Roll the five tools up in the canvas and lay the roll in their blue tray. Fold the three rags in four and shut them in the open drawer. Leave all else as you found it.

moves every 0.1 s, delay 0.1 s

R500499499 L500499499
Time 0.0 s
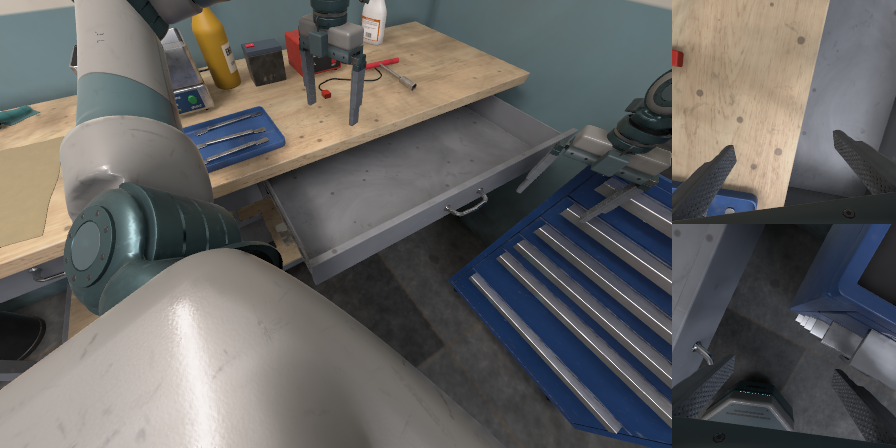C557 R631612337500600500575500434128e639554253 L498583389500600500575500434128e415528372 E541557

E510495
E534483
E569467
E602451
E624441
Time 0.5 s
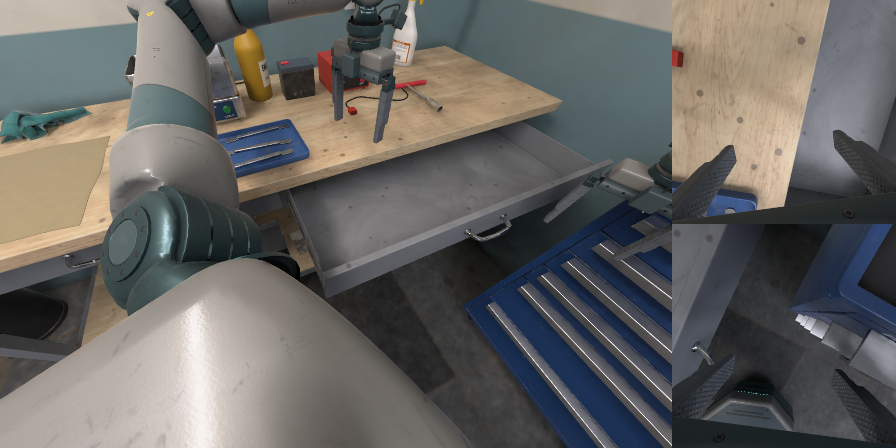C553 R646613315500600500564500423128e641555230 L522585386500600500564500423128e437530383 E550552

E629438
E615445
E585459
hold
hold
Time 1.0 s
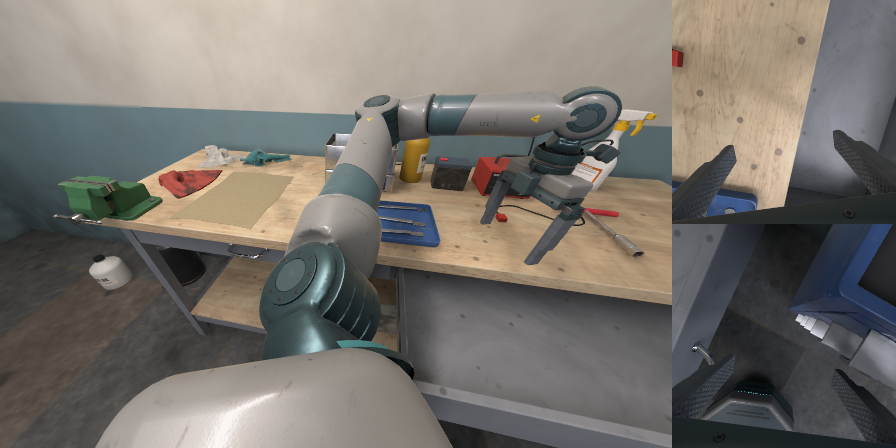C538 R667618225500600500515500401128e618560155 L598589350500600500515500401128e524534391 E581537

hold
hold
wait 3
R499498499 L499498499
R499496499e500497502 L499495499e502496499
R499491499e500493502 L499490499e502491499
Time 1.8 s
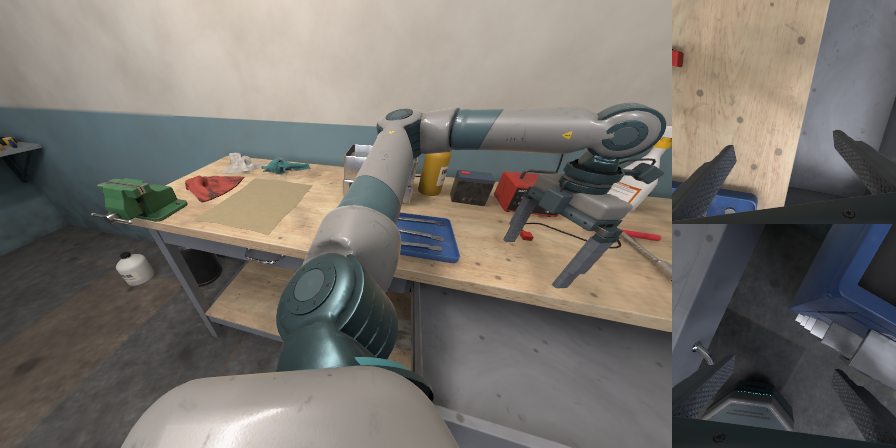C535 R666619212500600500507500400128e612561146 L607590342500600500507500400128e536535388 E586535

R499485499e500487502 L499484498e502486499
R499479499e500482502 L499479498e503481499
R499475499e500477502 L499474498e503477499
R499470499e501474502 L499470499e503473499
R499467499e501472502 L499467499e502471499
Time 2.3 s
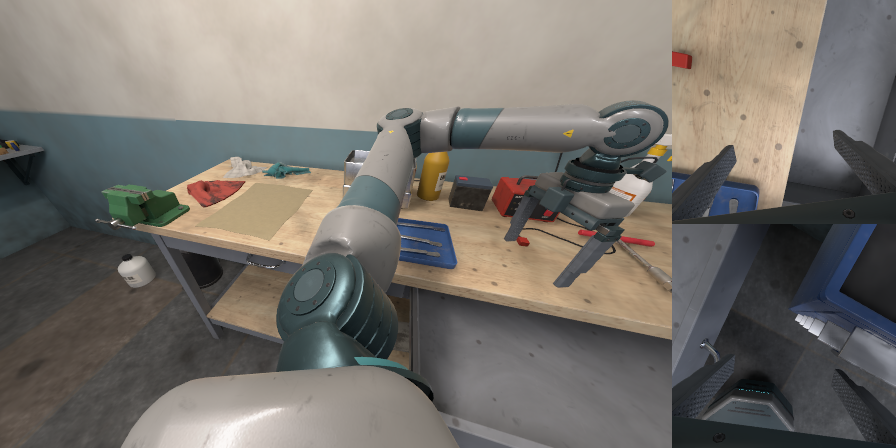C535 R666618212500600500507500400128e612561146 L607589342500600500507500400128e536536388 E586535

R499468499e501472502 L499469499e502472499
R499471499e501474502 L499471499e502473499
R499473499e501475502 L499473499e502474499
R499474499e501476502 L499473499e502475499
R499475499e501477502 L499474499e503476499
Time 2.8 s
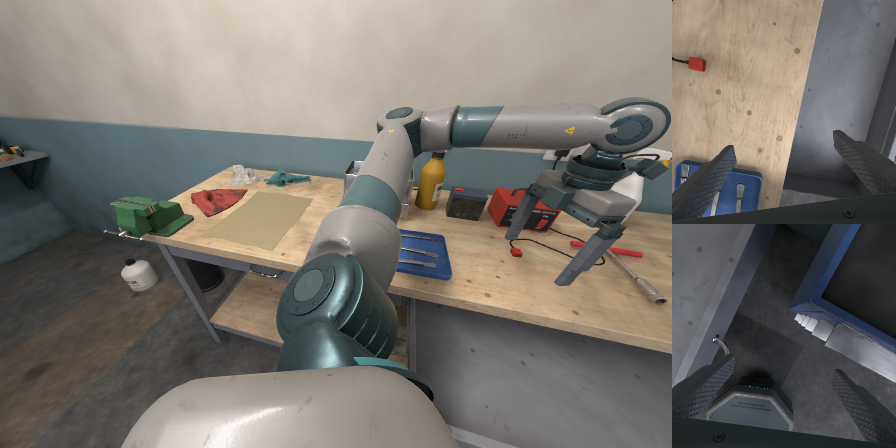C535 R666617212500600500507500400128e612561146 L607588342500600500507500400128e536535388 E586535

R499475499e501477502 L498475499e503476499
R499475499e501476502 L499475499e503475499
R499475499e501476502 L499475499e502475499
R498475499e501477502 L499474499e503476499
R499474499e501477502 L499474498e503475499
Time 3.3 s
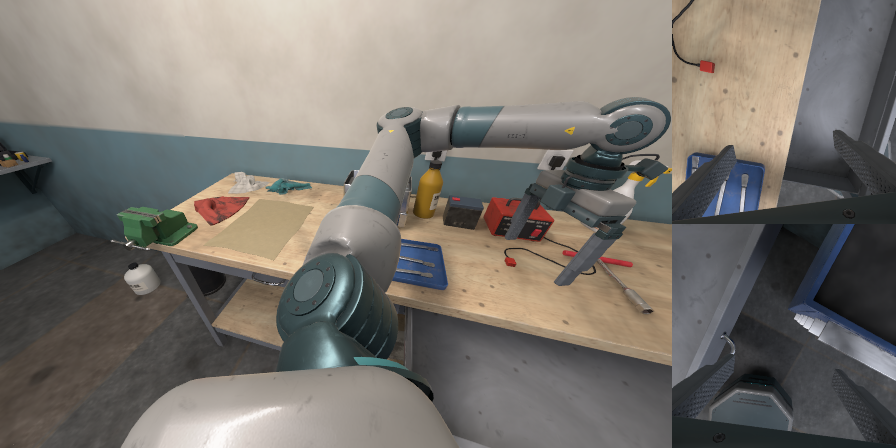C535 R666617212500600500507500400128e612561146 L607588342500600500507500400128e536535388 E586535

R499474499e501476502 L499474498e503474499
R499473499e501474503 L499472499e503473499
R499472499e501473502 L499471499e502472499
R499472499e501474502 L498471499e502473499
R499473499e501475502 L498473499e503474499
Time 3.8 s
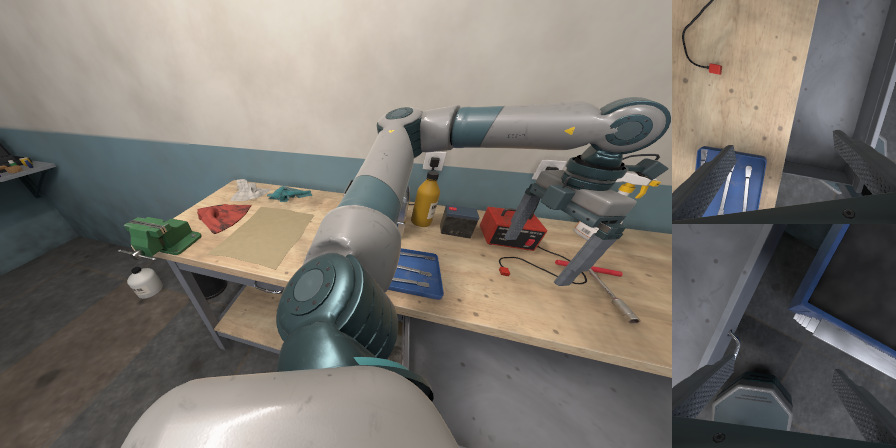C535 R666617212500600500507500400128e612561146 L607588342500600500507500400128e536535388 E586535

R499473499e501475502 L498473499e503474499
R499472499e501474502 L499472499e503473499
R498472499e501474502 L499472498e503473499
R498473499e501474502 L499472498e503473499
R498472499e501474502 L499472498e503473499
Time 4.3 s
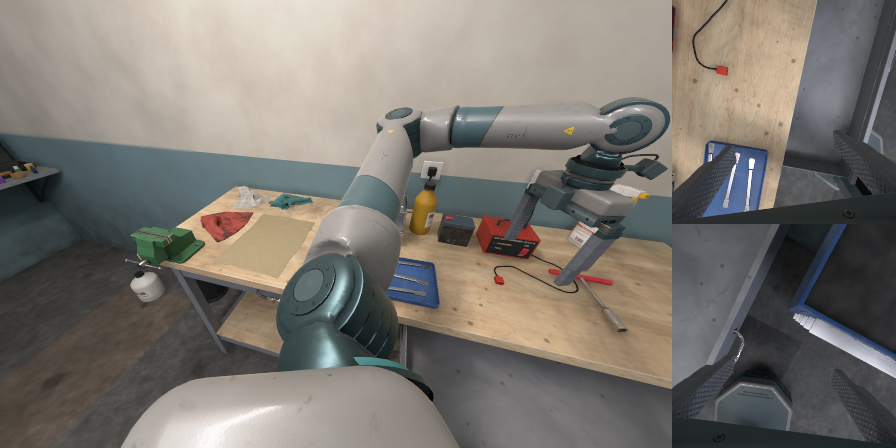C535 R666617212500600500507500400128e612561146 L607588342500600500507500400128e536535388 E586535

R499473498e501474503 L499472499e503473499
R499472499e501474503 L499472499e503472499
R499471499e501473503 L499471499e503471499
R499472499e501473503 L499471499e503471499
R499474499e501474502 L499474499e503472499
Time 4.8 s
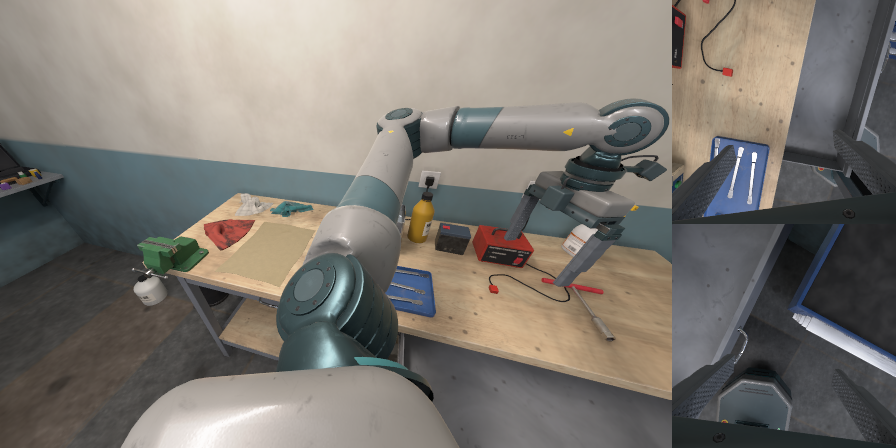C535 R666617212500600500507500400128e612561146 L607589342500600500507500400128e536536388 E586535

R499479498e500478502 L498479498e502476499
R499485498e500484502 L498485498e503483499
R499491499 L499490499e503490499
L499494499
hold
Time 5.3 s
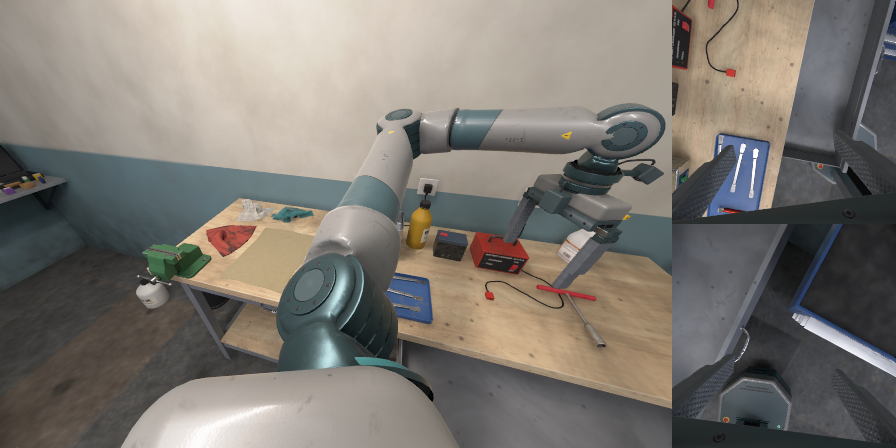C535 R666619212500600500507500400128e612561146 L607590342500600500507500400128e536535388 E586535

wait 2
R498498498
B499503505
B497508513
B495514522
B493520530
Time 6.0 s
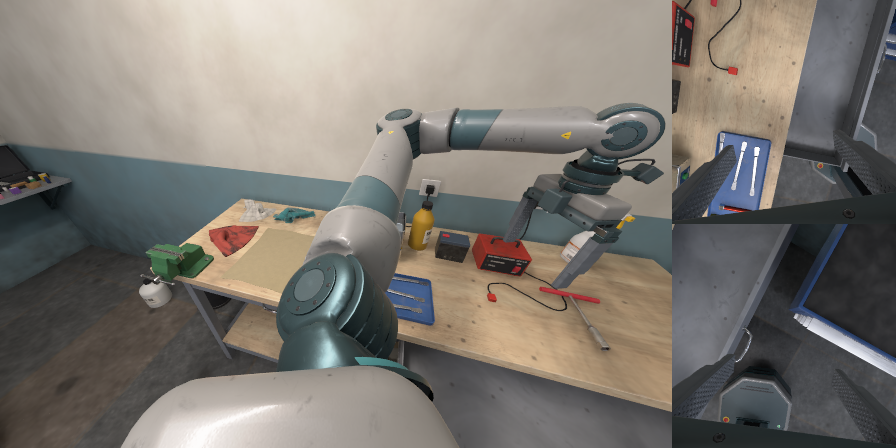C535 R665619212500600500507500400128e611561147 L606590342500600500507500400128e535535390 E586535

B491526538
B489531546
B487535554
B484539562
B482543568
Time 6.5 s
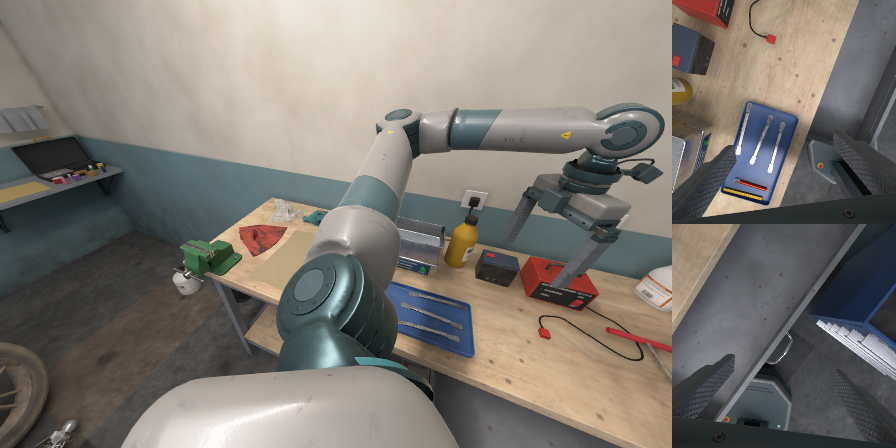C535 R665619212500600500507500400128e611561146 L606590342500600500507500400128e535535389 E586535

B481547573
B480550577
B479552581
B478554585
B477555587
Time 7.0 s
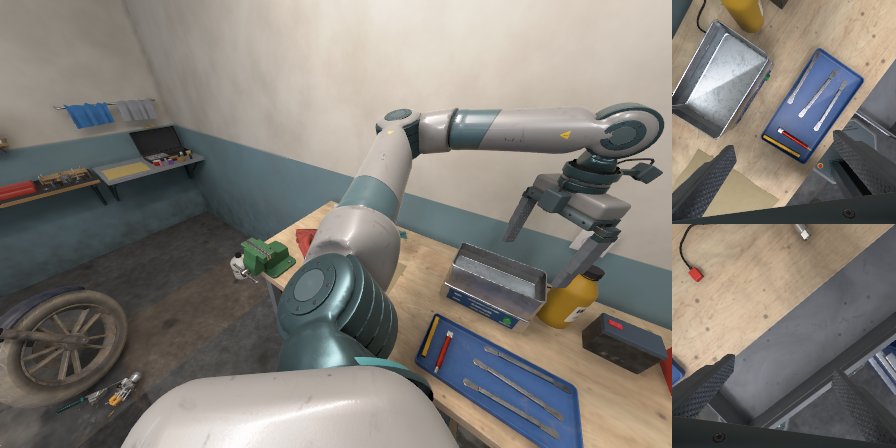C535 R665619212500600500507500400128e611561146 L606590342500600500507500400128e535535389 E586535

B476556588
B476556588
B477555588
B477554586
B478553584
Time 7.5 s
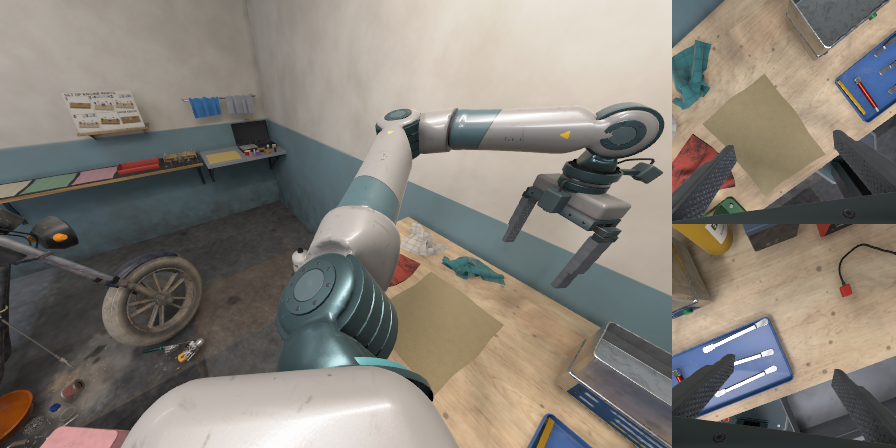C536 R665619211500600500507500400128e611561145 L606590342500600500507500400128e535535388 E586535

B479551580
B481548576
B482545571
B484542565
B485538558
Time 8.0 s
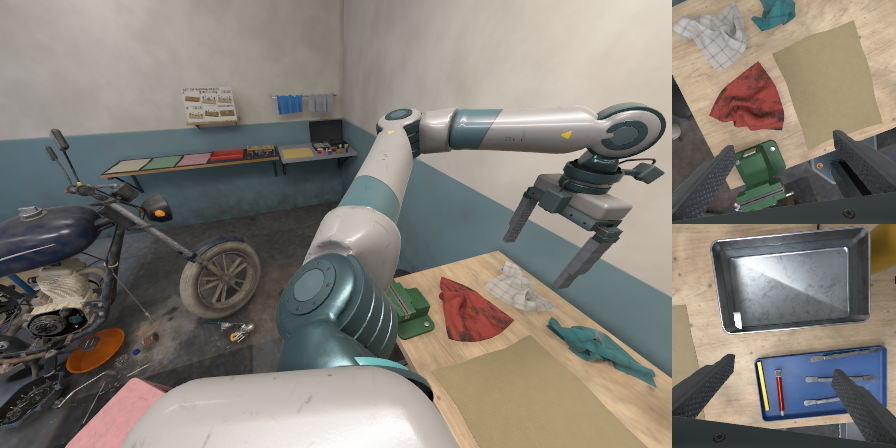C536 R665619211500600499507500400128e612561145 L606590342500600499507499400128e536535388 E586535

B487533551
B489528544
B492522535
B494517527
B496512518
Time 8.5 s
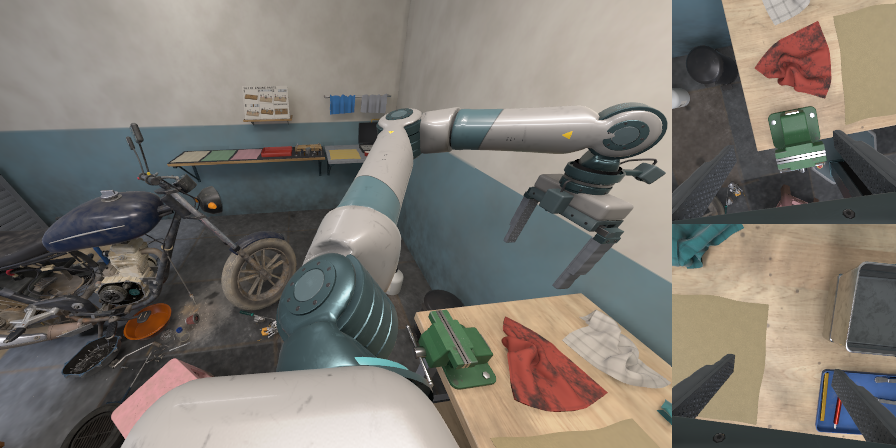C536 R666619211500600499507499400128e612561144 L607590341500600499507499400128e537535387 E586535

B498506509
hold
hold
hold
hold
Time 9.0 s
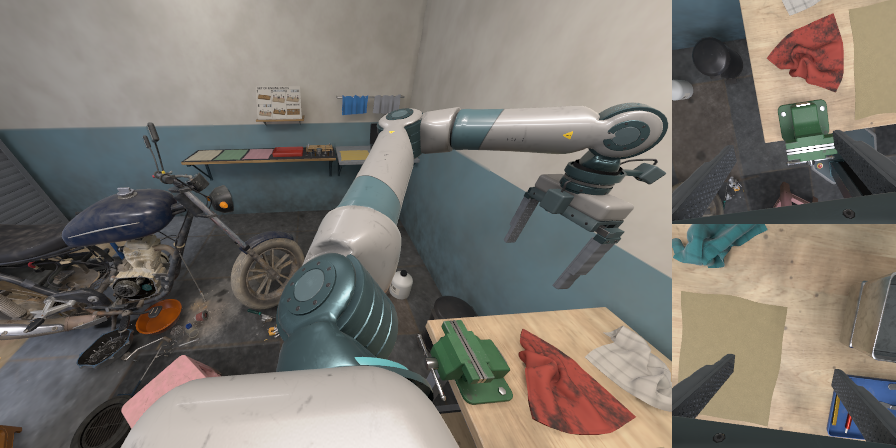C535 R666619211500600500507500400128e612561145 L607590342500600500507500400128e536535388 E586535

hold
hold
hold
hold
hold
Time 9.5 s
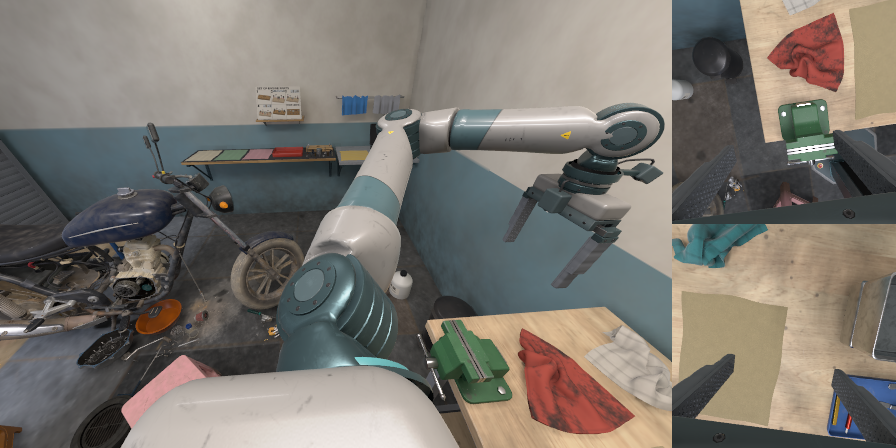C536 R666619212500600500507500400128e612561145 L606590342500600500507500400128e536535388 E586535

hold
hold
hold
E497501
E483503
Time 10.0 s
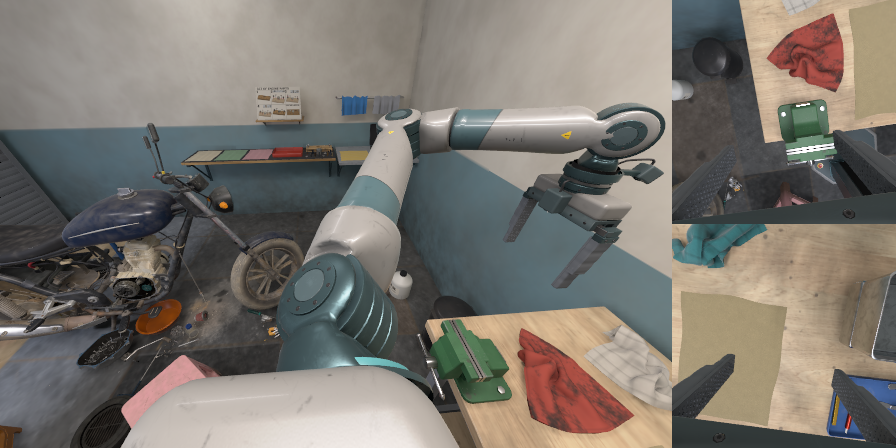C535 R666619212500600500507500400128e612561146 L606590342500600500507500400128e536535388 E586535

E458506
E427510
E395514
E368518
E347521
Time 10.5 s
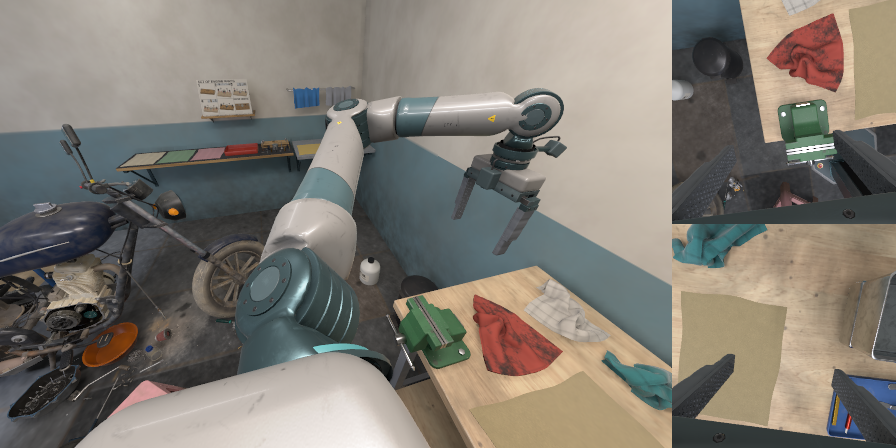C537 R665618252500600500530500405128e629560175 L577589364500600500531500405128e498534393 E572537

E334523
E329524
E333523
E346521
E366519
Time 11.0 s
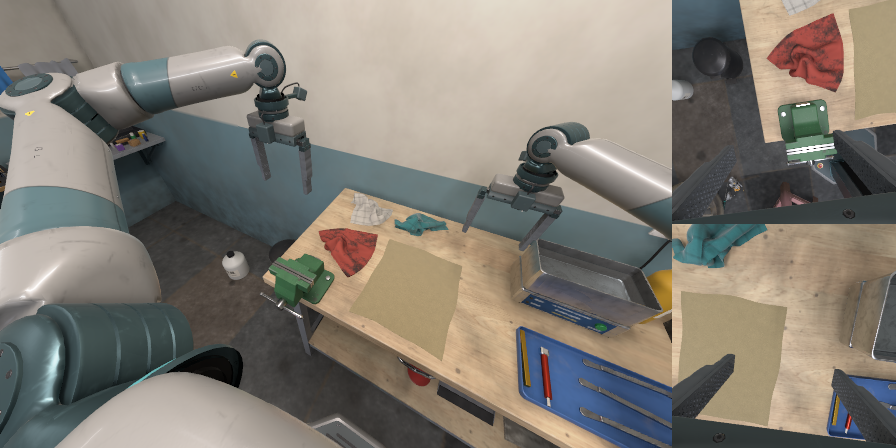C544 R596616368500600500591500458128e628558289 L454587379500600500591500458128e379532339 E524543

E393515
E425511
hold
hold
hold
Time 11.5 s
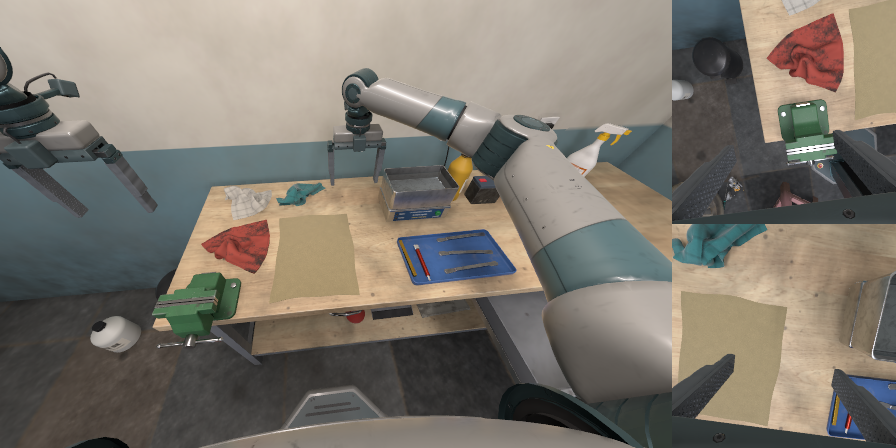C549 R512615399500600500599500511128e580557348 L384586334500600500599500512128e341531262 E493548

hold
hold
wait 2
B502500500
B510500500
B521500500
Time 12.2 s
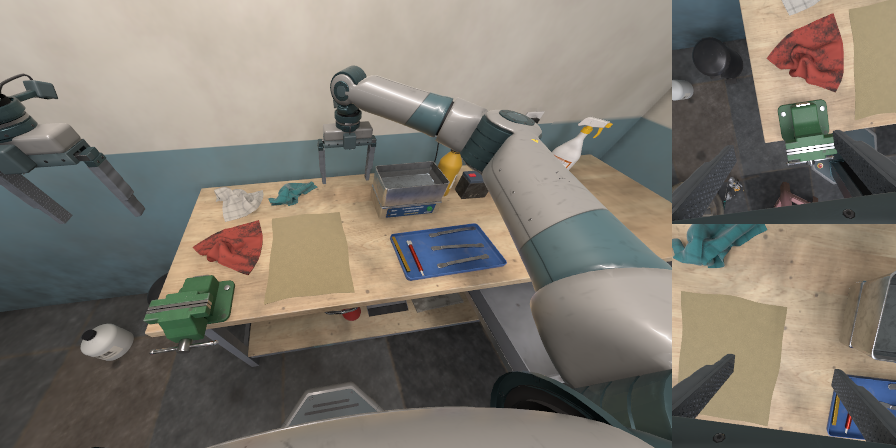C549 R508615399500600500599500514128e578556350 L382586332500600500599500514128e340531258 E492548

B533500500
B540500500
B543500500
B540500500
B532500500
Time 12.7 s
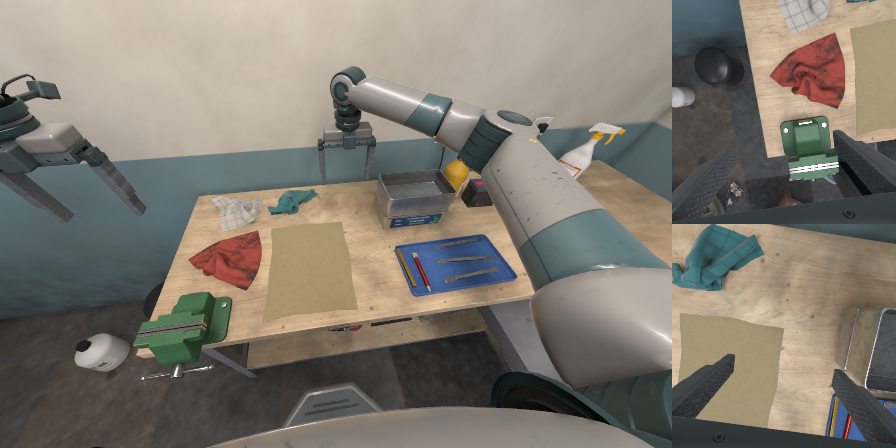C549 R508615400500600500599500514128e577557350 L382586333500600500599500514128e341531259 E492548

B519500500
hold
hold
hold
hold
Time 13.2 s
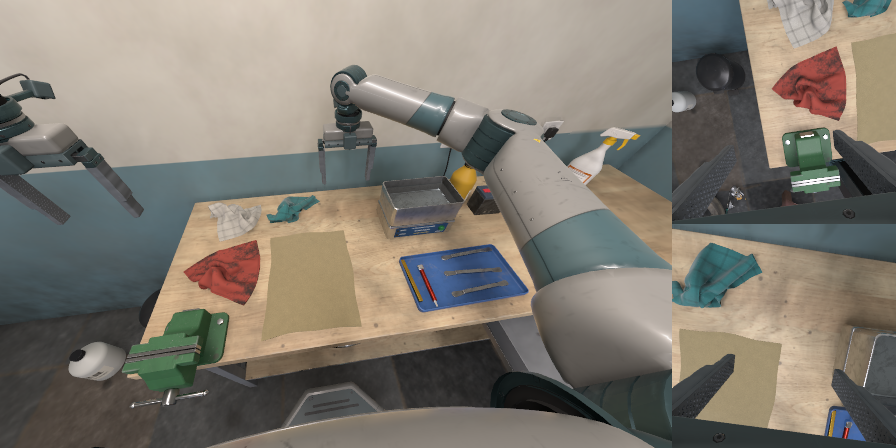C549 R508614398500600500599500514128e578556349 L382586331500600500599500514128e340531257 E492548

hold
hold
hold
hold
hold
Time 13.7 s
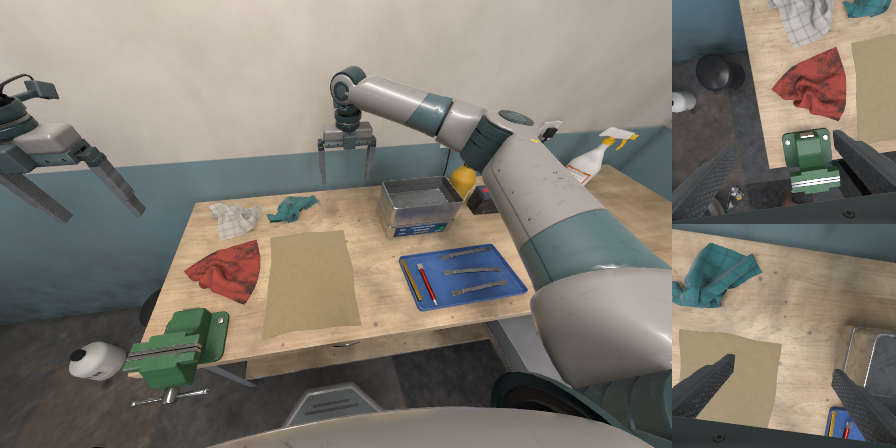C549 R508615399500600500599500514128e578556349 L382586332500600500599500514128e341531258 E492548

hold
hold
hold
R509500492500496500494
R518500484500492500488
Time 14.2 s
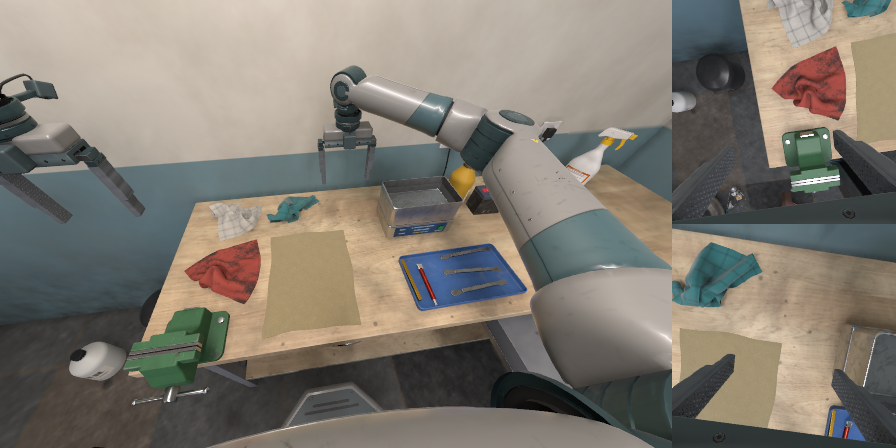C549 R508615400500600500599500514128e578556350 L382586332500600500599500514128e340531258 E492548

R527500476500488500500
R532500472500486500494
R535500468500484500500
R538501466500482500494
R540501463499480500500
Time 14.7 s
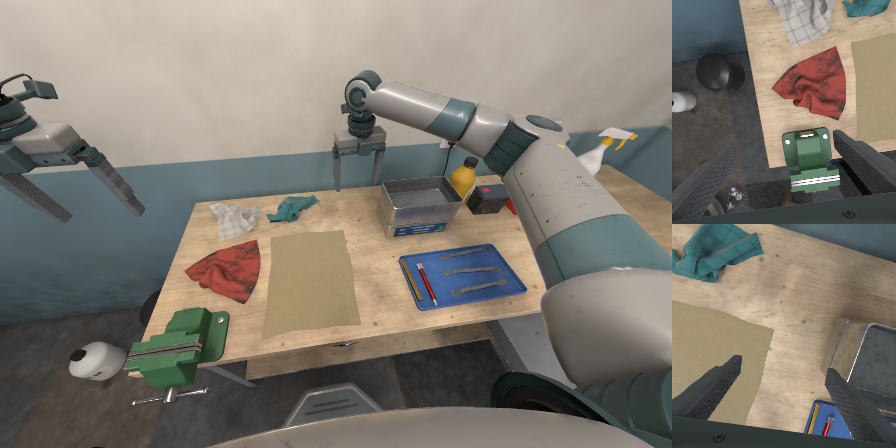C549 R518615391500600501596499529110e590558347 L382586332500600500599500514128e340531258 E492548

R542501462499479500494
R544501460499479500500e547502478
R546502460499478500494e548501475
R547502460499478500500e549499472
R548502460499478500494
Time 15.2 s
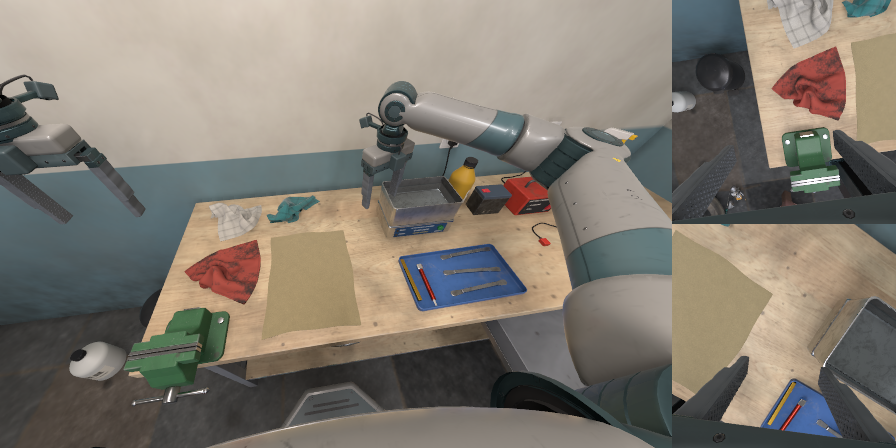C549 R535616376500600501583499556092e611560338 L382586332500600500599500514128e340531258 E492548

R547502462499479500500
R546502464499480500494
R545503467499481500500
R544504470499481500495
R544506473499482499500
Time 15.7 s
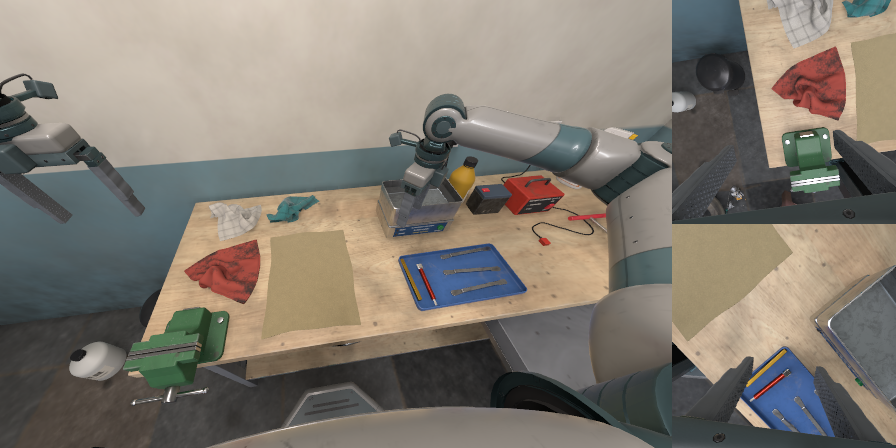C549 R553617361500600501562500578080e630559324 L382586332500600500599500514128e340531259 E492548

R544509475499482499495
R545513477499482500500
R547518478500481500495
R549524478500480500500
R550527479500479500495
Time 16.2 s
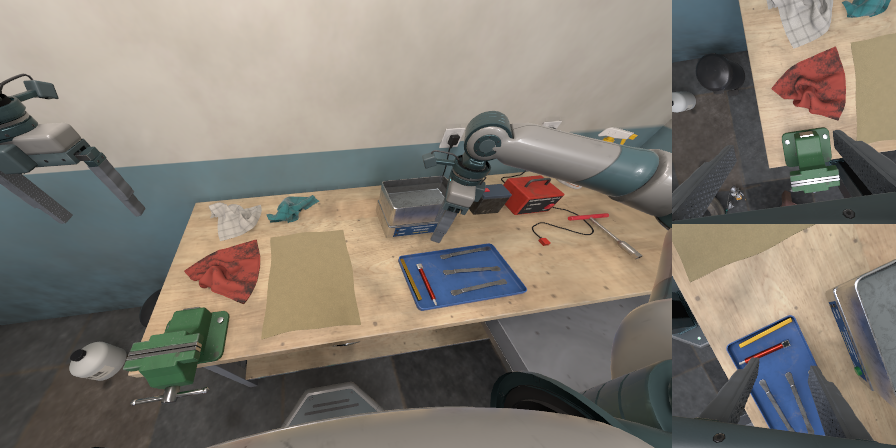C549 R572622351500600500539500592065e645561308 L382586332500600500599500514128e340531259 E492548

R550531479500479500500
R550533481500480500495
R549534481500480499500
R548534483500481499495
R545534484500481500500
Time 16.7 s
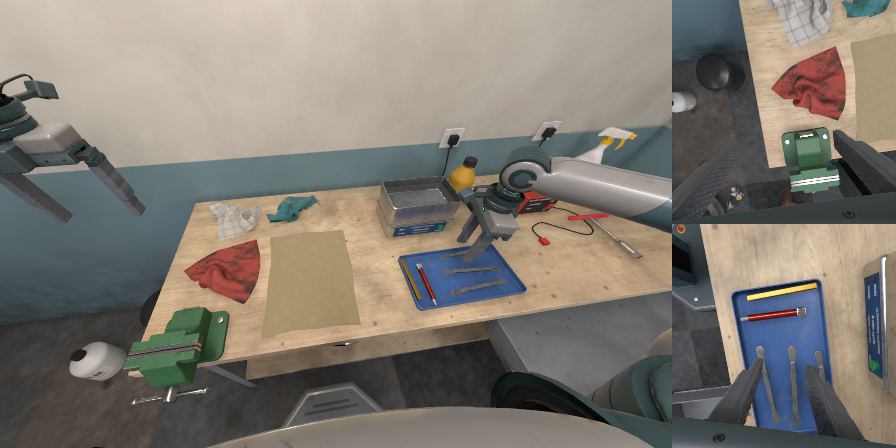C549 R592635343500600500511500599055e657562287 L382586332500600500599500514128e340531259 E492548

R543533485500483500495
R539530486501484500500
R534526487501486500495
R528521489501489500500
R523516492500491500500
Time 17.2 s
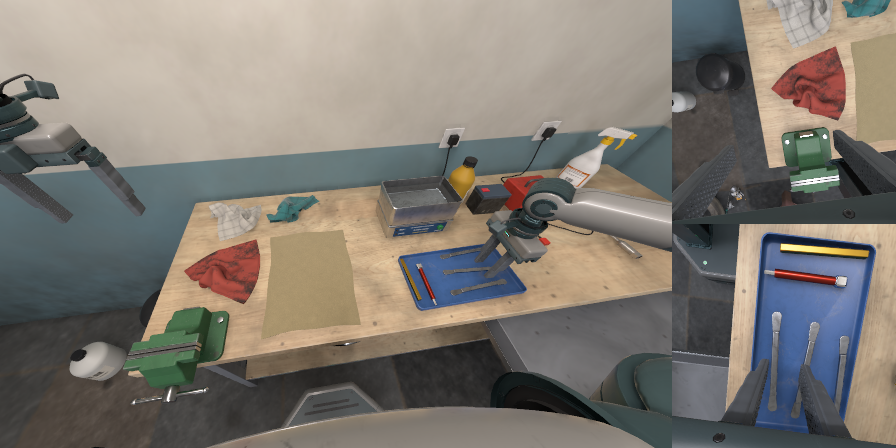C549 R610648337500600500486500599040e662560273 L382586332500600500599500514128e340531259 E492548

R515510494
R507505497
hold
hold
hold
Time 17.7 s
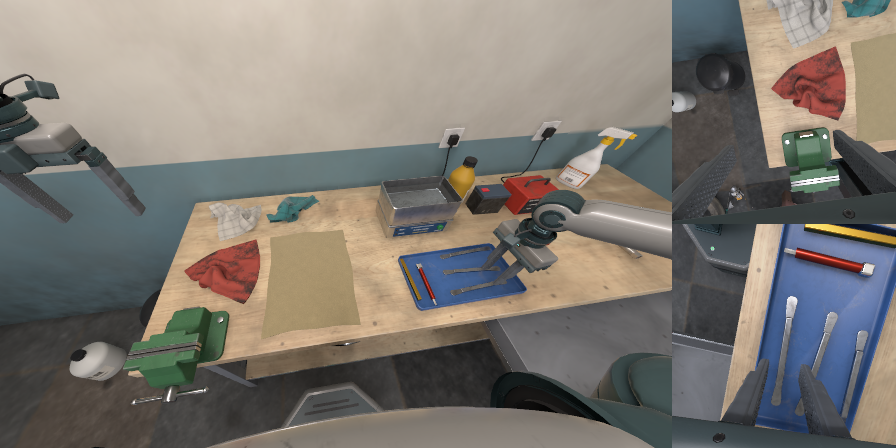C549 R616653335500600499478500598040e663559269 L382586332500600500599500514128e340531259 E492548

hold
hold
R500498498
R499498498
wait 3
R500515499500500500495
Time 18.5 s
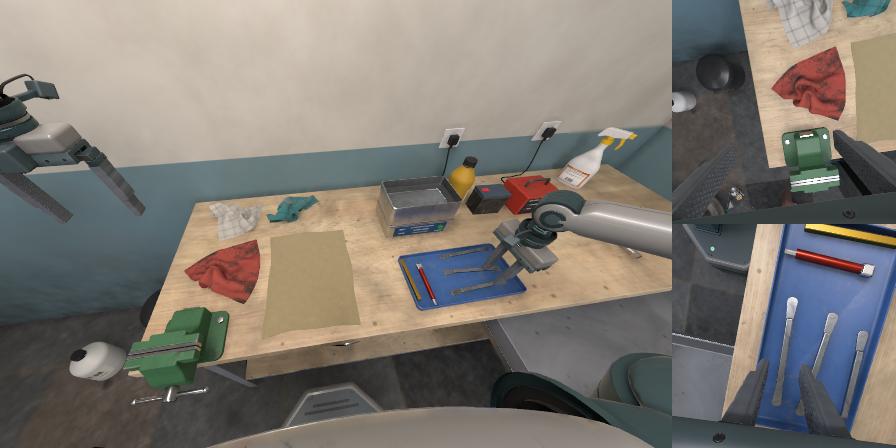C549 R615653335500600500478500598040e663559269 L382586332500600500599500514128e340531259 E492548

R501530499500500500490
R501543499
R501542500501501500500
R500530499
hold
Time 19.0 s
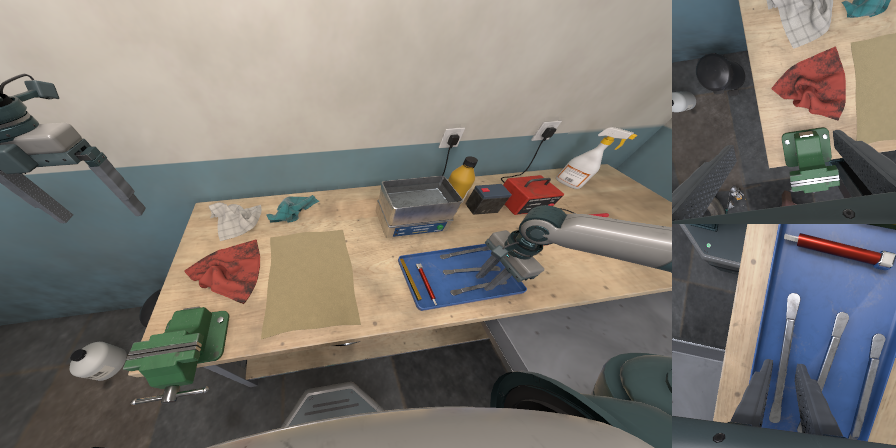C549 R616666335500600499478501598030e662562272 L382586332500600500599500514128e340531259 E492548

hold
hold
hold
hold
R500500500
R500501500
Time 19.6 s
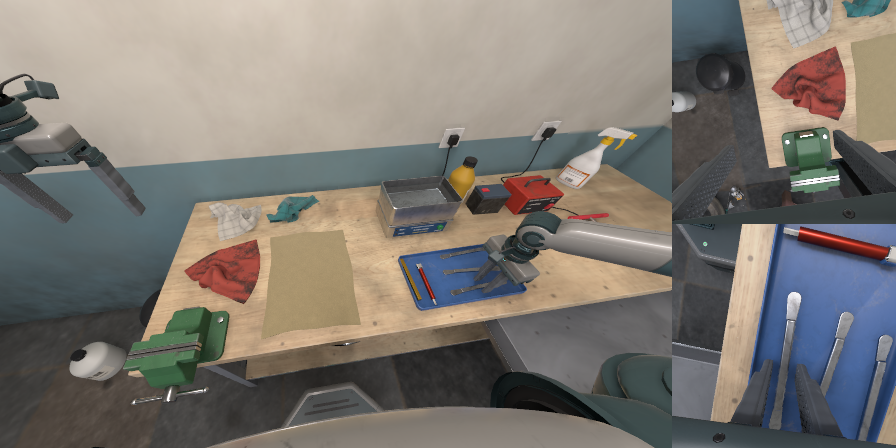C549 R616668335500600500479500598030e662563273 L382586332500600500599500514128e340531259 E492548

R500503499
R500504499
R500505499
R500505499
R500506499
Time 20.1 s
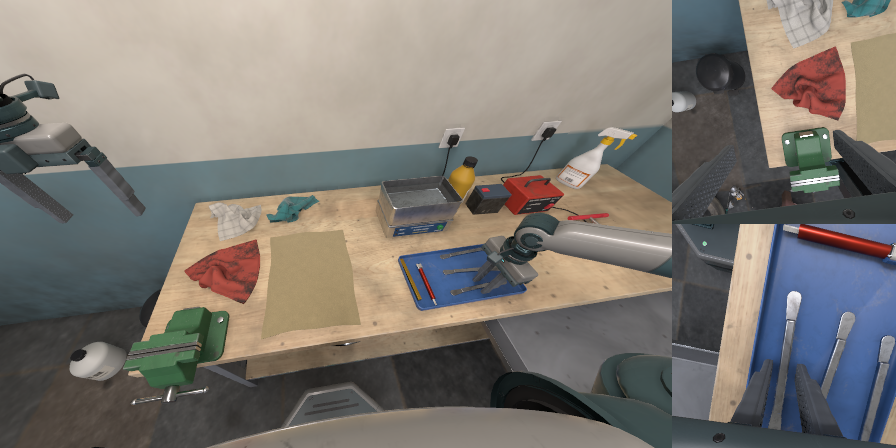C549 R616670335500600500479500598030e662564274 L382586332500600500599500514128e340531259 E492548

R500506499
R500505499
R500504499
R500499499
hold
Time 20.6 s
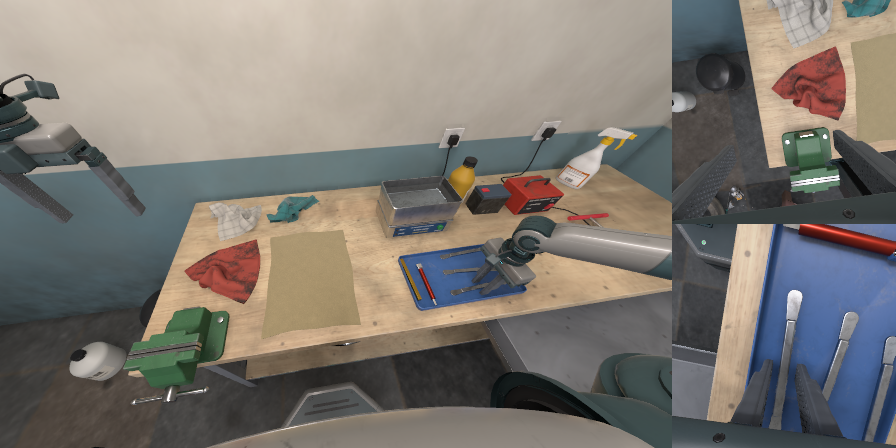C549 R616672335500600500479500598030e661564275 L382586332500600500599500514128e340531259 E492548

hold
hold
hold
hold
R500499499500500500470
hold
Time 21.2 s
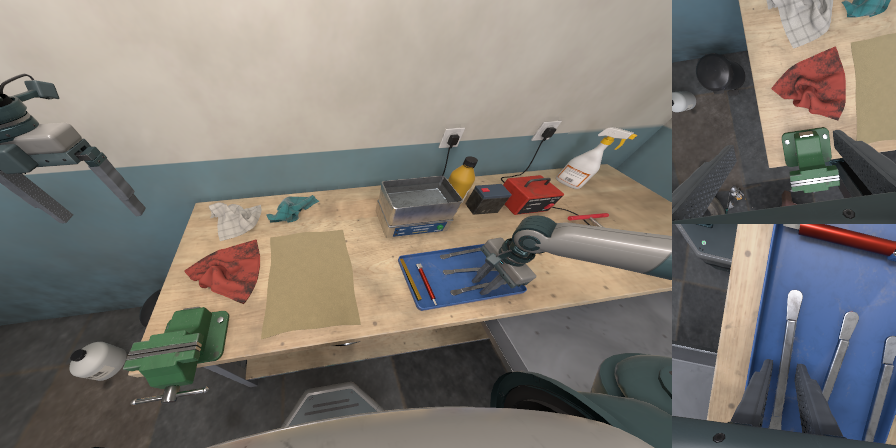C549 R616672335500600500479500598030e661564274 L382586332500600500599500514128e340531259 E492548

hold
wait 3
R499493500
R498487500
R498479500
R498476499
